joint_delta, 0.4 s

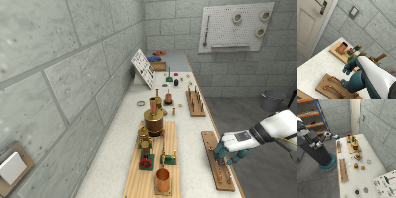R joints -9 18 125 -10 -76 36, 403 -347 104, 17 -10 -98, 87 -46 20, 20, tips 15 29 124, 24 64 125, 7 64 125, -9 40 66, -21 39 60. Torso joints 450. Base. Camera 766 -142 592, -31 -80 -52, -92 40 -6

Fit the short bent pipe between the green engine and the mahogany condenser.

R424476486429594548501t500500500i500500500m500500500l500500500 B500500500
